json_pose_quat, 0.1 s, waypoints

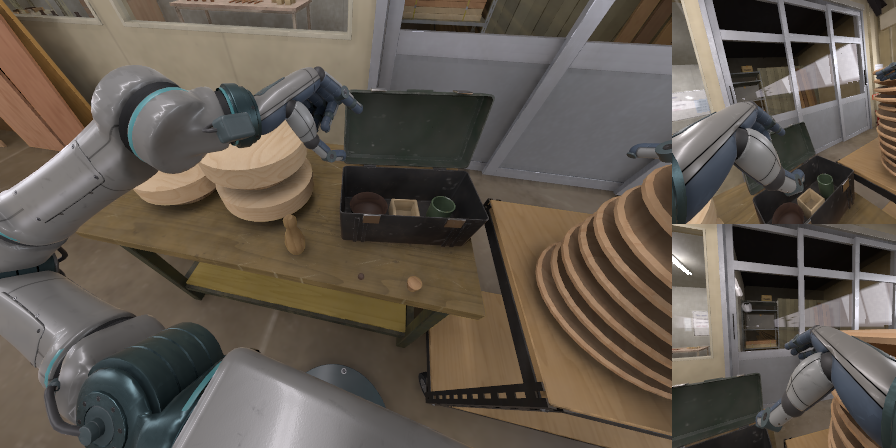R 486 -251 530, 69 52 -51, 72 -40 56, 93, tips 15 -10 122, 21 103 119, 4 105 123, -13 105 119, -28 101 98. L 421 117 470, 40 -63 -67, -83 6 -56, 35, tips 15 -10 122, 15 -85 123, 7 -36 86, -9 -31 77, -18 -32 70. Camera 121 26 643, 58 21 -79, 34 -94 0
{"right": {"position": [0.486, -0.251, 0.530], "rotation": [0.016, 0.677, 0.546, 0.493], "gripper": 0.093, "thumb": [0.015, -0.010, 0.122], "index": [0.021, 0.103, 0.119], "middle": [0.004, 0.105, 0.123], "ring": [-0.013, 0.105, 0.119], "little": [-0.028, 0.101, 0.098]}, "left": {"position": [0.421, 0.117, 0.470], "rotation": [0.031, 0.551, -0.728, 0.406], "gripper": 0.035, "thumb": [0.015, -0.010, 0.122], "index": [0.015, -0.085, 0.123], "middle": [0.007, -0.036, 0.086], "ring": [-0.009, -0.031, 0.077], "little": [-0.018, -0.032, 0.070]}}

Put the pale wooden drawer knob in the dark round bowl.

{"right": {"position": [0.487, -0.251, 0.530]}, "left": {"position": [0.438, 0.086, 0.433], "rotation": [0.032, 0.522, -0.773, 0.360], "gripper": 0.036, "thumb": [0.015, -0.008, 0.122], "middle": [0.007, -0.036, 0.087], "ring": [-0.009, -0.031, 0.078], "little": [-0.017, -0.033, 0.071]}}
